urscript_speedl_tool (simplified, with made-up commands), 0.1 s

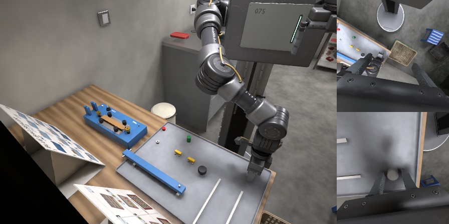R 319 692 442, 0 100 0, 50 0 87, 44. L 457 249 585, 0 100 0, 96 0 -30, 110. Camera 714, -2 64 77, 100 2 0

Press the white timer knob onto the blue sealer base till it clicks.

right: speedl(in_tool([-0.005, 0.001, -0.005, 0.00, 0.00, 0.00]), a=5)
right: rq_move(245)
left: speedl(in_tool([0.000, 0.000, 0.000, 0.00, 0.00, 0.00]), a=5)
left: rq_move(0)
